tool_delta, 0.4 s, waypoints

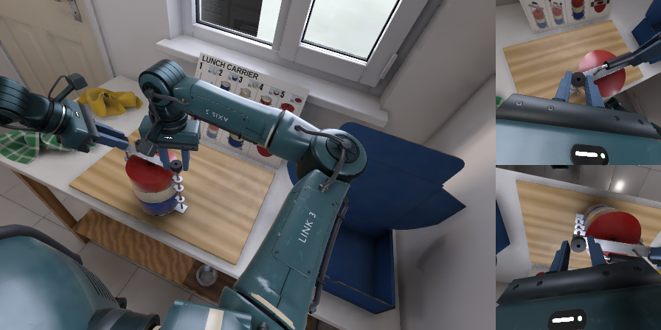R -110 427 362, 1 100 1, -100 1 -1, 33. L -254 421 418, 57 71 40, 56 2 -83, 25. Base. Camera 1387, 11 74 66, 99 -14 0

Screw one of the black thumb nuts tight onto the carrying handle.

R500500500500501531488 L500500500499500499492
